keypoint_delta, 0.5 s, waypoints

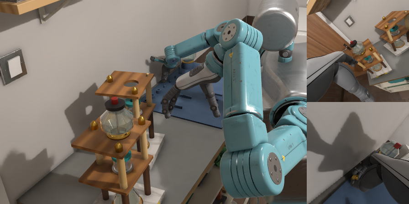R 7 853 1726, -27 96 6, 23 0 97, 12, tips 15 32 124, 24 58 125, 7 60 125. L 69 477 776, 0 100 0, 99 0 -16, 96, tips 15 12 123, 21 -106 124, 4 -106 125. Base. Camera 878, -3 50 87, 100 6 0

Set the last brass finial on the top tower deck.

R500484499502501511497501488t503524491i497488495m499488494
